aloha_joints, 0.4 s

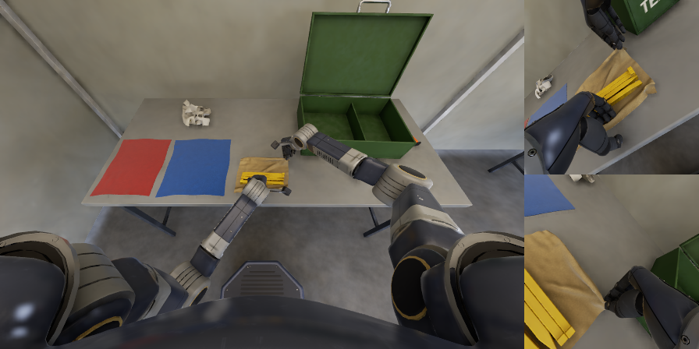R joints 25 61 -87 59 48 -49 28, 625 -113 54, -9 -3 -100, 96 25 -10, 0, tips 12 39 125, 18 50 125, 3 48 126, -12 47 122, -28 49 109. L joints -37 9 2 86 -20 -67 37, 452 2 16, -4 0 -100, -100 3 4, 35, tips 15 -23 124, 21 -73 125, 4 -72 125, -13 -72 122, -28 -74 109. Torso joints 637. Base. Head 0 57. Camera 104 -1 705, 54 0 -84, 0 -100 0
[-0.646, 0.163, 0.030, 1.508, -0.356, -1.167, 0.644, 0.36, 0.015, -0.023, 0.124, 0.021, -0.073, 0.125, 0.004, -0.072, 0.125, -0.013, -0.072, 0.122, -0.028, -0.074, 0.109, 0.434, 1.057, -1.520, 1.023, 0.841, -0.850, 0.492, 0.00, 0.012, 0.039, 0.125, 0.018, 0.050, 0.125, 0.003, 0.048, 0.126, -0.012, 0.047, 0.122, -0.028, 0.049, 0.109, 0.637, 0.000, 0.000, 0.000, 0.000, 0.996]

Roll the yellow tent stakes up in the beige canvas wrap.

[-0.679, 0.089, 0.005, 1.587, -0.376, -1.197, 0.698, 0.35, 0.015, -0.023, 0.124, 0.021, -0.071, 0.125, 0.004, -0.071, 0.125, -0.013, -0.072, 0.122, -0.028, -0.074, 0.109, 0.519, 1.036, -1.575, 1.175, 0.773, -0.890, 0.583, 0.00, 0.018, 0.070, 0.112, 0.020, 0.034, 0.119, 0.005, 0.040, 0.122, -0.012, 0.047, 0.122, -0.028, 0.049, 0.109, 0.636, 0.000, 0.000, 0.000, 0.003, 0.994]
